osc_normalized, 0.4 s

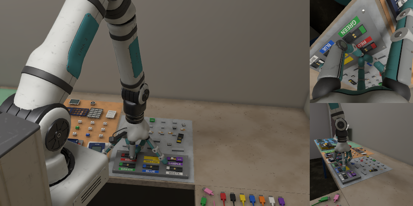R 474 -5 23, 0 0 -100, 93 37 1, 10, tips 0 -13 133, 109 -36 133, 8 11 133, -8 11 133, -109 -36 133. Base. Camera -356 -451 822, 77 35 -53, 44 -90 4

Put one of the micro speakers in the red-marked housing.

[-0.005, 0.011, -0.024, 0.000, 0.000, 0.000, 0.91, 0.000, 0.000, 0.000, 0.000, 0.000, 0.000, 0.000, 0.000, 0.000, 0.000, 0.000, 0.000, 0.000, 0.000, 0.000, 0.000, 0.000, 0.000]
